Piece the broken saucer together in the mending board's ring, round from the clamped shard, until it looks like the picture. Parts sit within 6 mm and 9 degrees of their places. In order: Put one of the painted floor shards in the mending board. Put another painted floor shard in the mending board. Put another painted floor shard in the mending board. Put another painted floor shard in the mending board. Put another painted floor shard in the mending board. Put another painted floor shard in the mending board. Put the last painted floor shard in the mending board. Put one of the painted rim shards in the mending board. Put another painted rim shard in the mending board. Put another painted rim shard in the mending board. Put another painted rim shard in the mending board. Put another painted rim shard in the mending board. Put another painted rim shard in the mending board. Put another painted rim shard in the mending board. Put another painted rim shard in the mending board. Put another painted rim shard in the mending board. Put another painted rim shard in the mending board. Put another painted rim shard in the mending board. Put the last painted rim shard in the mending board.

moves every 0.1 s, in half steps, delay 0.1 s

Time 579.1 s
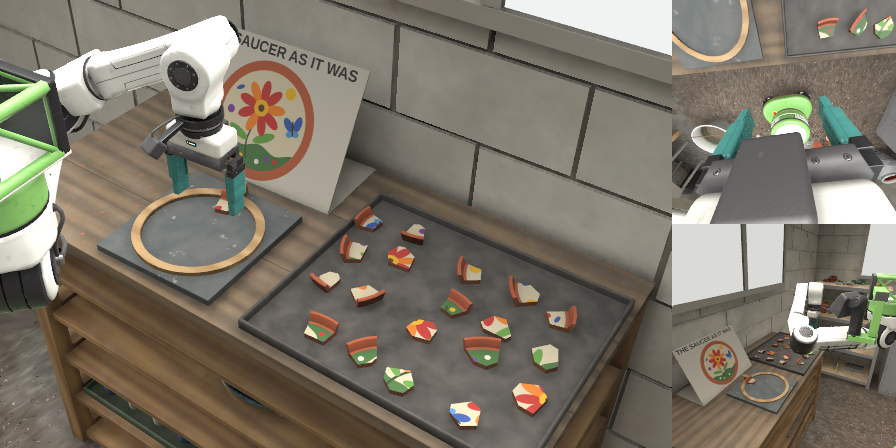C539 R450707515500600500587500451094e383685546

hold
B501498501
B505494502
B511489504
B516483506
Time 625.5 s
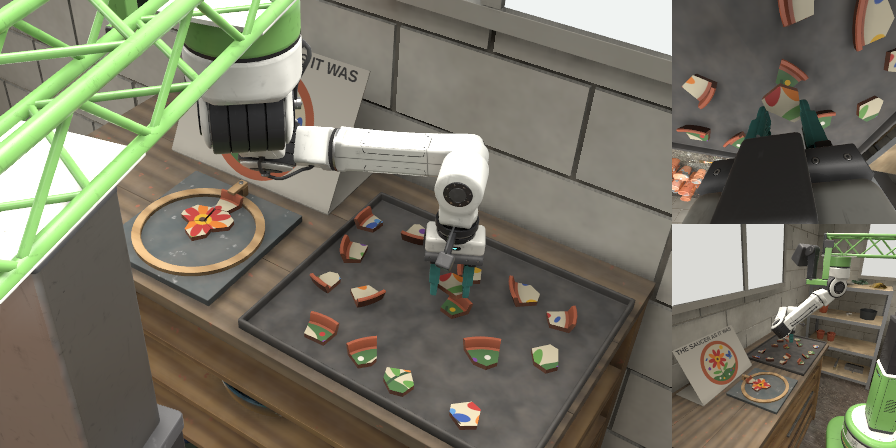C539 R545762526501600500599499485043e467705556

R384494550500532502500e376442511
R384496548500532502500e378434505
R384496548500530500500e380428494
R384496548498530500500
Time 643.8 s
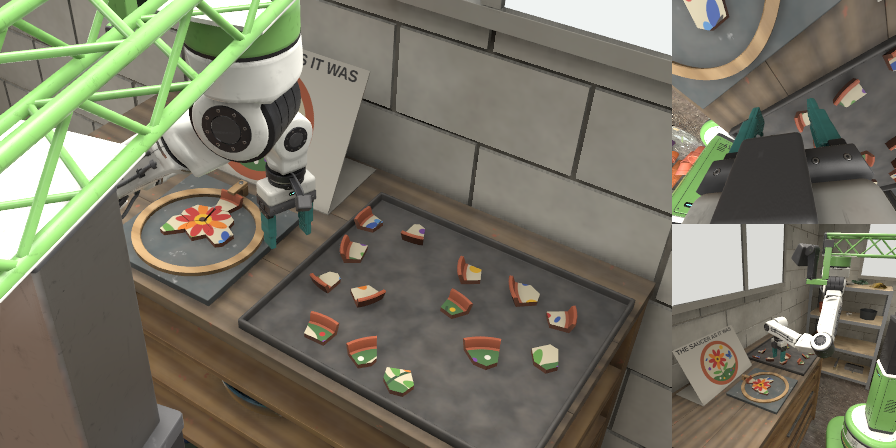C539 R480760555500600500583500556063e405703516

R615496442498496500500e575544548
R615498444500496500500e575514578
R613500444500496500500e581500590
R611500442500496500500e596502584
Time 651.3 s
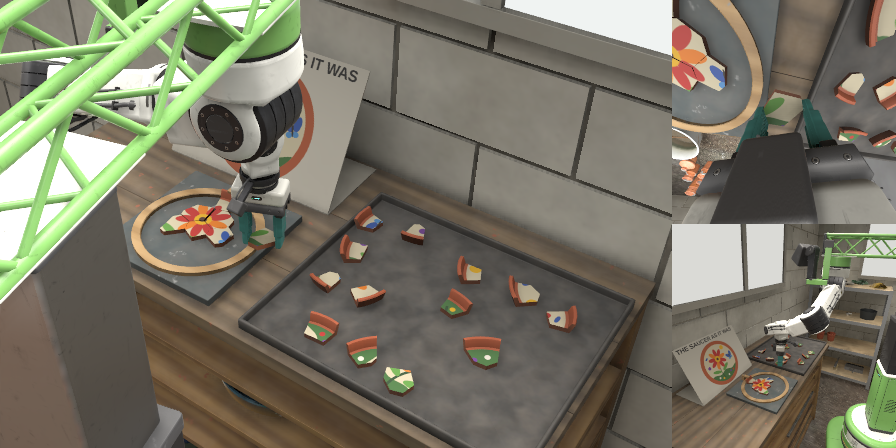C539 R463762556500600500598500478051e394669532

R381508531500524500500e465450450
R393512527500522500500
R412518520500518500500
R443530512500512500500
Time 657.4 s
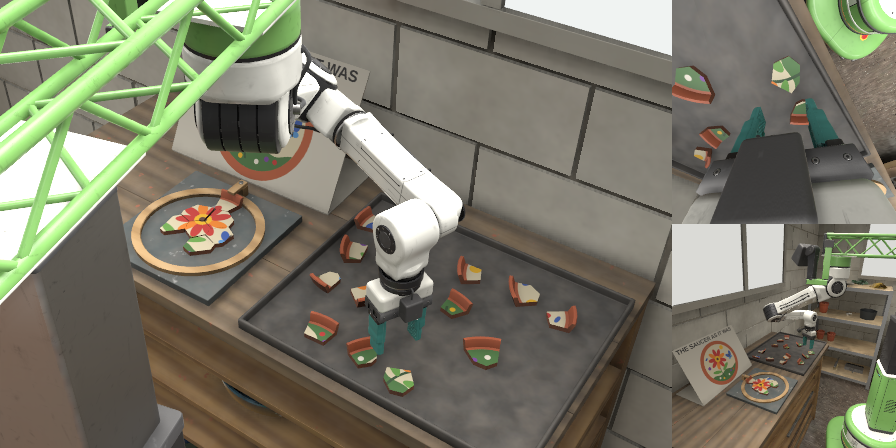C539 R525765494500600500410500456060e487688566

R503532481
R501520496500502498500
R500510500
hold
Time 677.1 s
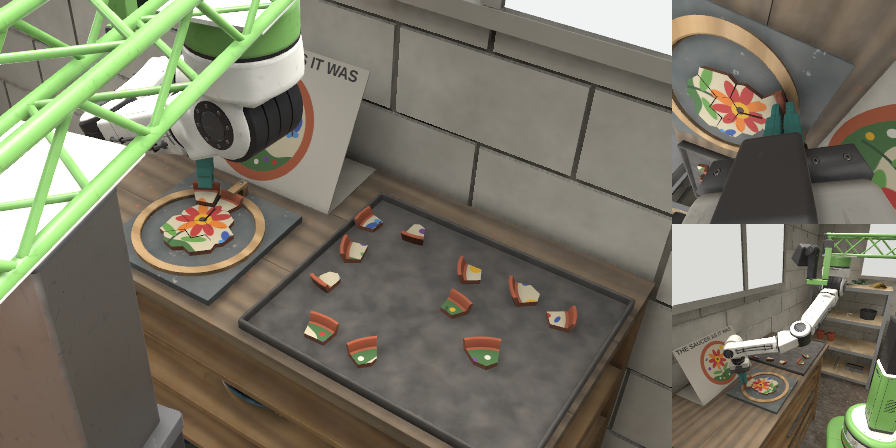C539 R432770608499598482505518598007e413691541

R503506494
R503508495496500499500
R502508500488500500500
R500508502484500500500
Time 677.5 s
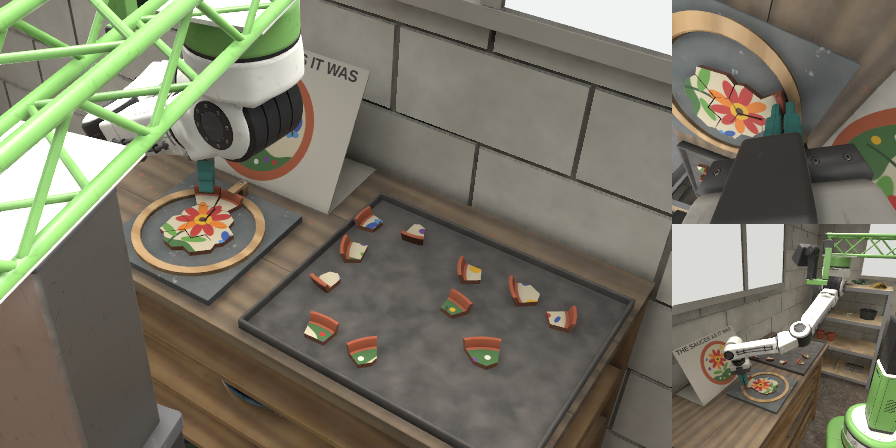C539 R433772607499598480505520598007e413692541

R500506502484500502500
R500506500488500502500
hold
R500504500
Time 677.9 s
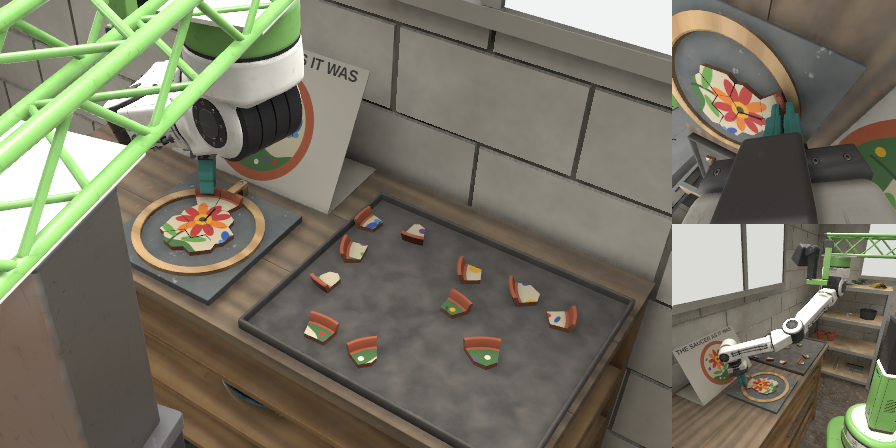C539 R433773607499595469505531595007e420691548

hold
hold
R500500500500500500500
hold
hold
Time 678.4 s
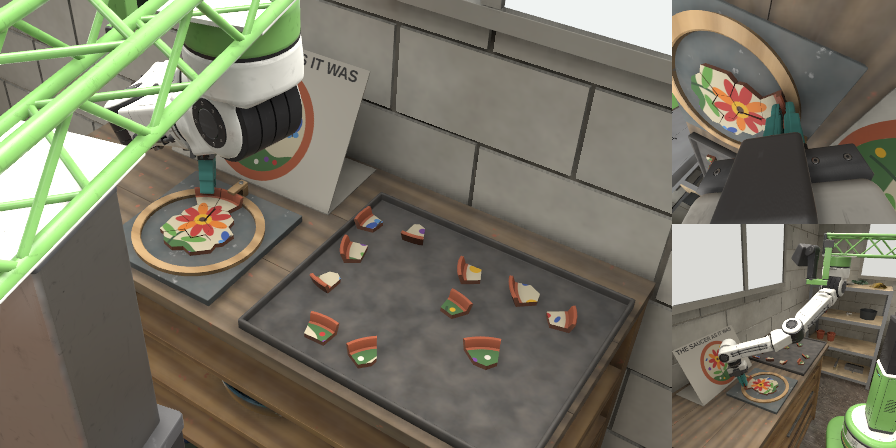C539 R433773607499595469505531595007e421691548

hold
R500500500500500500510
R500500500500500500507
hold
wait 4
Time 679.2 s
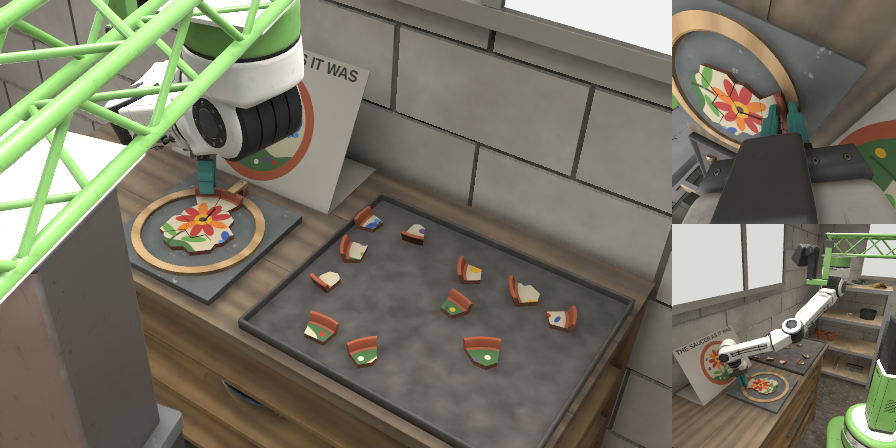C539 R433773608499595469505531595014e421691548

hold
R500492502502500500500
R503480504502500502508
R509460507502502502500
R521446505500506500500
R549454489500514498500
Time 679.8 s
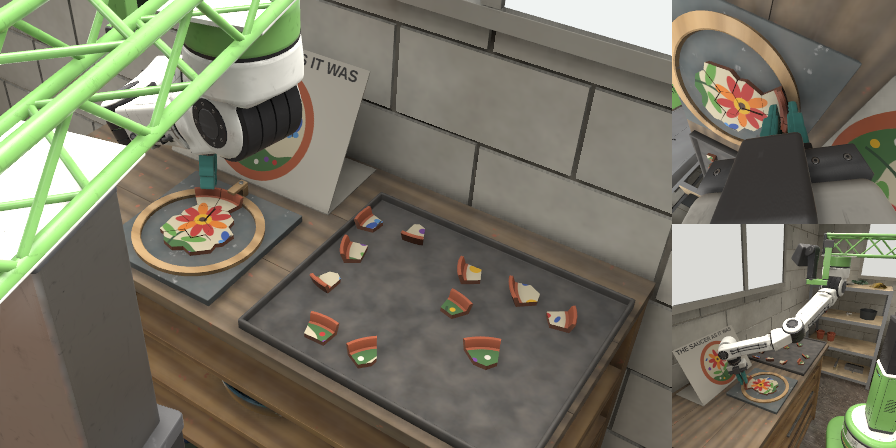C539 R434769608498595470505530595014e419689548

R576472467498522500500
R598486452498528500500e501512492
R611490444500532500500e508512497
R615492442500532500500e516516502
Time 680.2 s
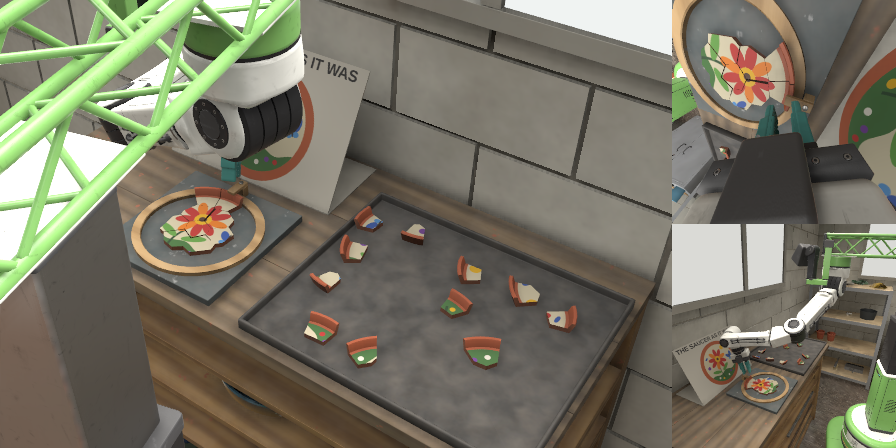C539 R449762603494595471519530593022e418690547

R615494442498532498500e528518510
R615494442498532498500e537516517
R615494442500532500500e540502529
R615496440500532500500e548490540
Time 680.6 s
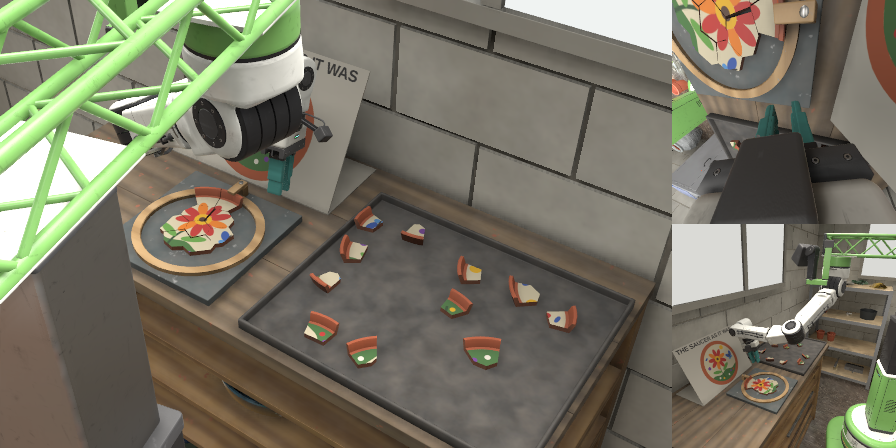C539 R474760590487595473541530586022e423693548

R615498440498532500500e560496538
R615498442498532500500e571506535
R615498442500534498500e581510531
R615498442500534498500e586492541
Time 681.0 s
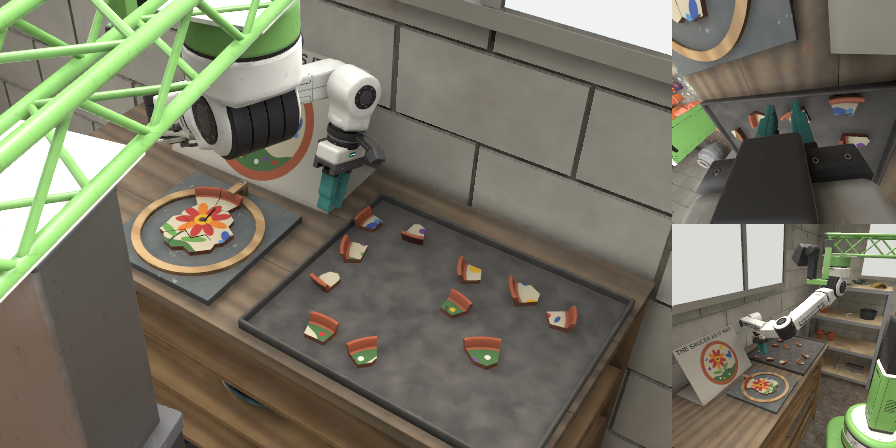C539 R499760577480595477561530573022e436693556

R615498442500532500500e597484541
R613500442500532500500e605492530
R613500442498532498500e611502517
R615502442500532498500e616504508
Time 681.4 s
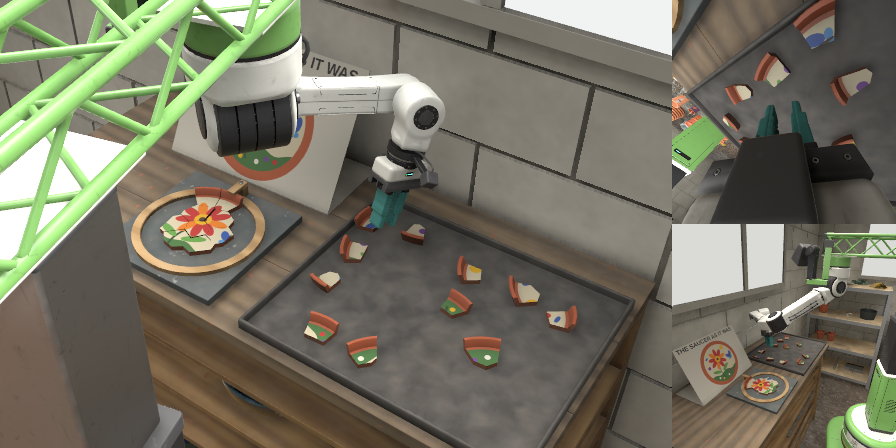C539 R520759566476595482575530558022e457691564

R615502442500532500500e621500501
R615502440500532500500e624496493
R615502442500532498500e625494483
R613504442500532498500e623490473
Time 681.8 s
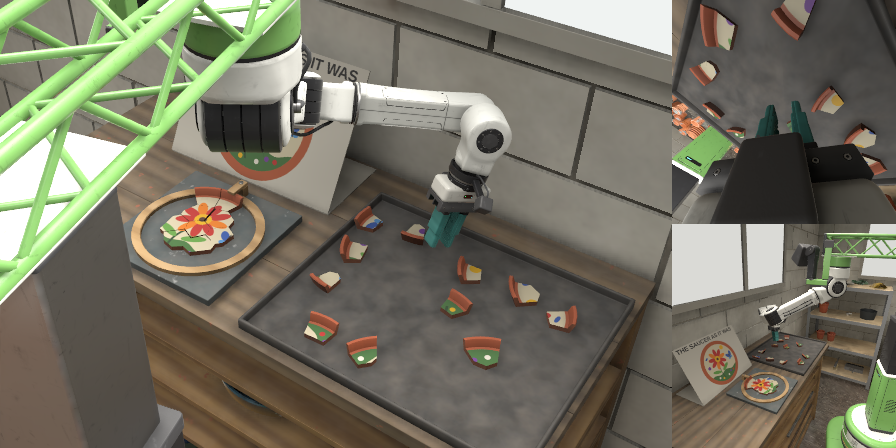C539 R548760552471595489588531535022e483691565

R613504442500532498500e624488463
R615506442500532498500e625484452
R615506442502532498500
R615506444502534498500
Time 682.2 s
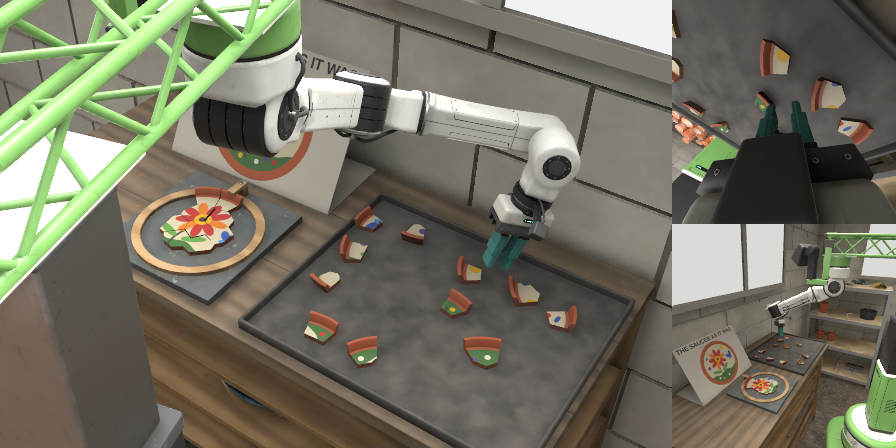C539 R573761539470595495594531513022e511688556

R613508444500532498500
R606508447500530498500
R593512455502528498500
R562524469502520498500
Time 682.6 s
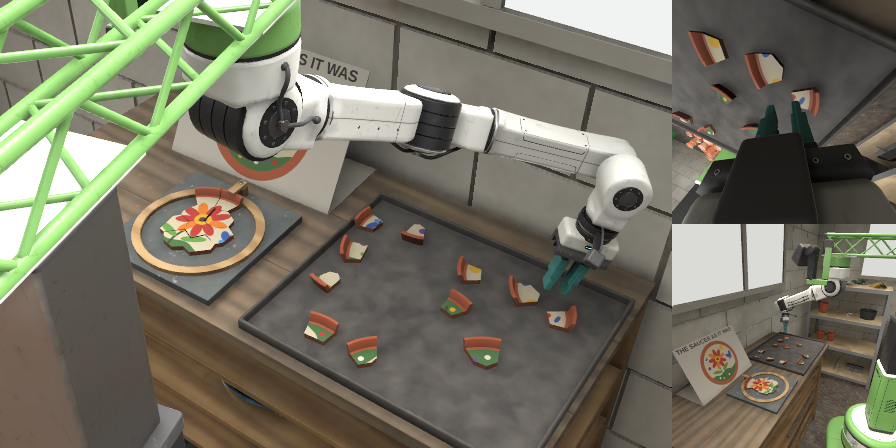C539 R594763528469595501595531493022e536684538

R530534486502510498500
R508532499500504498500
R498522502
R498510502
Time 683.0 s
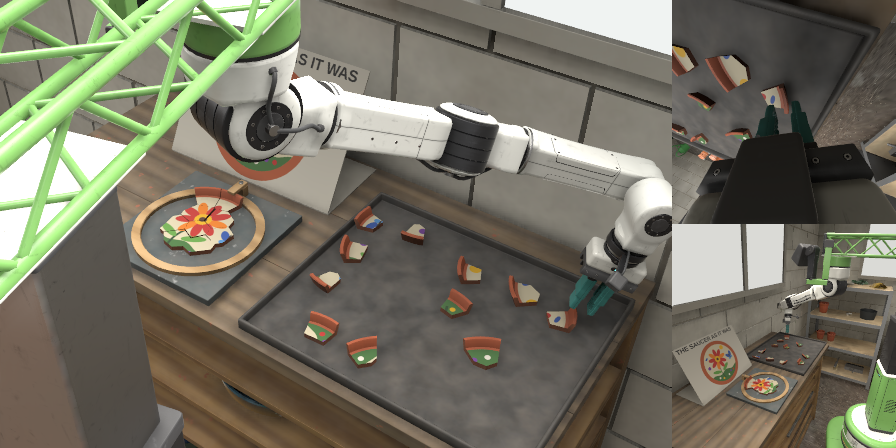C539 R605769522470595506593530481022e545684525

R498502502502500500500
hold
hold
hold
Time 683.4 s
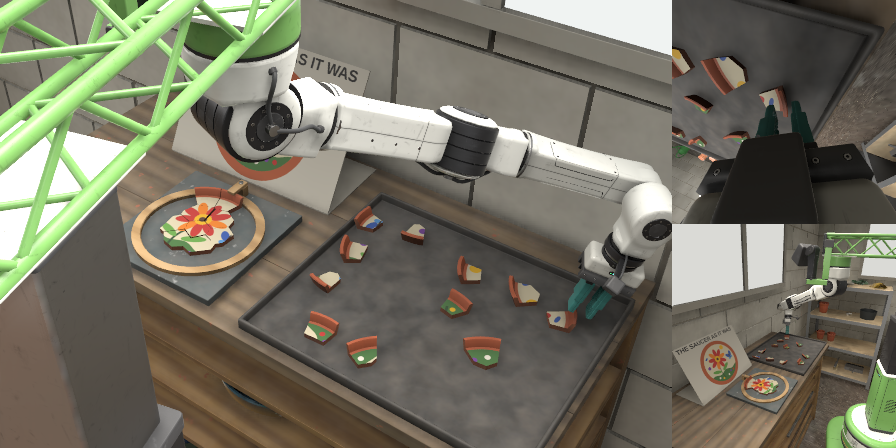C539 R605770522471595506593530481022e545685524

hold
R498510500
R496520503
R494522501
R494518501
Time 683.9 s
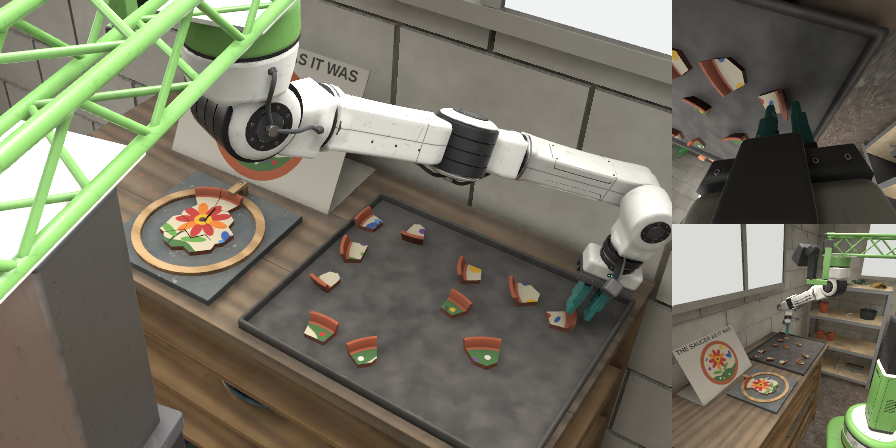C539 R605772523470595506593530481022e545685523

R494514501
R496510501
R498506500
hold
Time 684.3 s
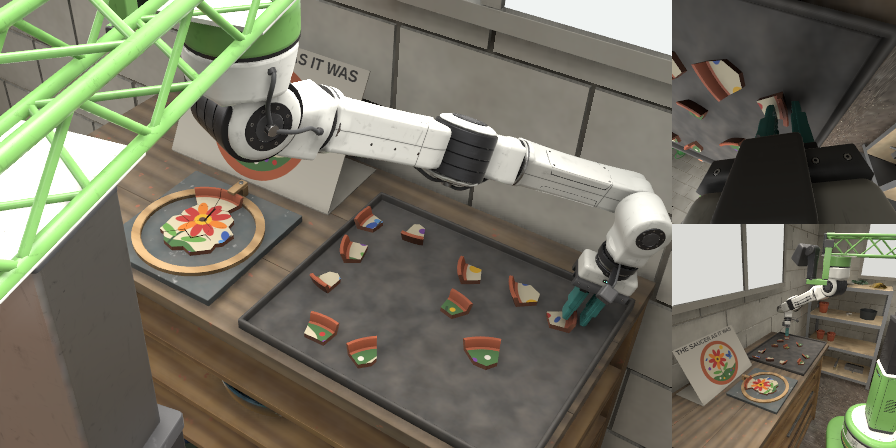C539 R604776523470595506593530481022e545687523

hold
R500498500500500500478
hold
hold
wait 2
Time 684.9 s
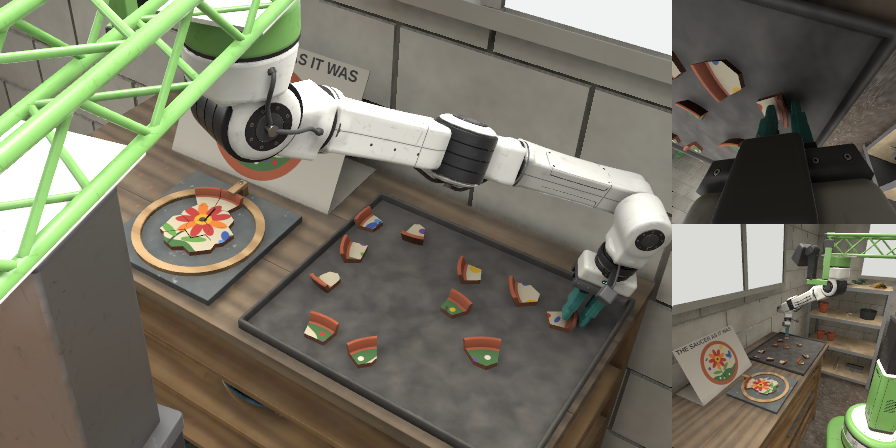C539 R604776523470595506593530481017e545687523

hold
hold
hold
R500492500
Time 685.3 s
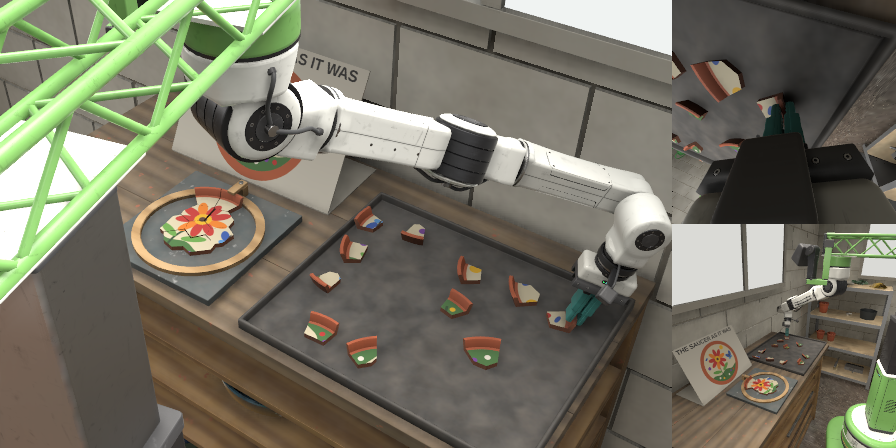C539 R604776523470595506593530481008e545687523

R500478500
R496456501
R486438504500496500500
R464436515498488500500e458484576
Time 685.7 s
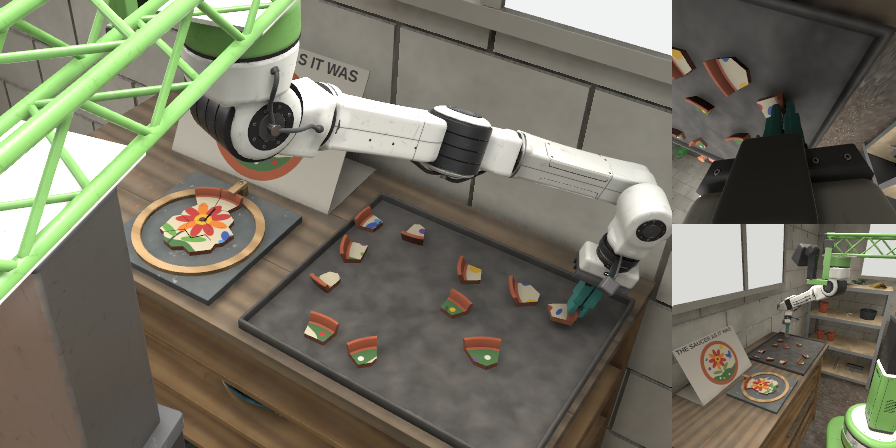C539 R603769523471595506594530481008e543686527

R439446529498478502500e435494586
R413464540498470502500e411512589
R393482547500464502500e393524586
R384490550500460502500e381528577
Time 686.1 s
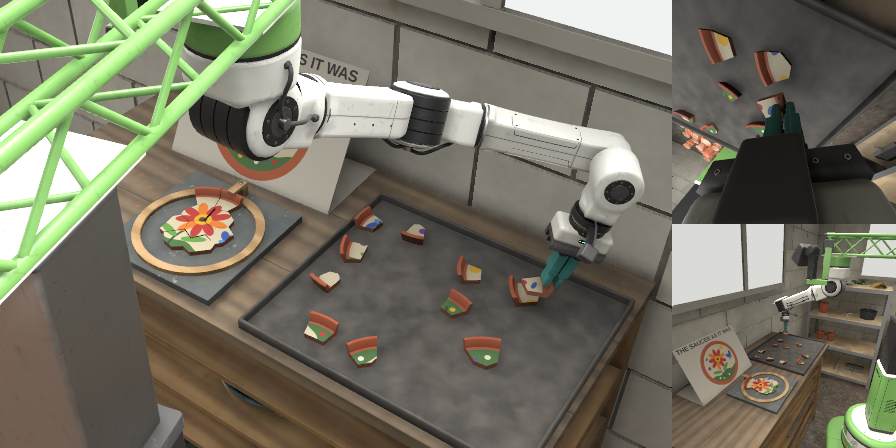C539 R588759530471596501596529497008e530685544

R384494550498460502500e376528564
R384494550498460502500e374526550
R384494550498460502500e372522538
R384496550500460502500e371510534
